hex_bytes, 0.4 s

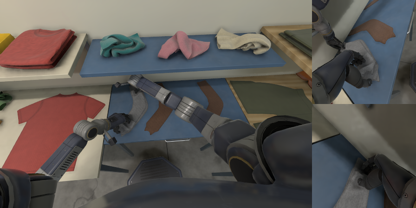R -147 644 520, 0 100 0, -28 0 96, 32, tips 15 23 124, 21 71 126, 4 71 125, -12 66 121, -27 68 109. L -189 642 242, 2 100 3, -59 4 -81, 60, tips 15 -10 124, 21 -85 126, 4 -85 125, -13 -85 122, -28 -87 109. Base. Head -10 58. Camera 1464, 0 85 53, 100 0 0

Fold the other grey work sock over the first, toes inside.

7FC7C870E77B7FB802ABD8007F98007FF8058008018077FB8018257FF7FF8298008008008008008008005F6800800800800800800800800800800800800800800800800800800800800
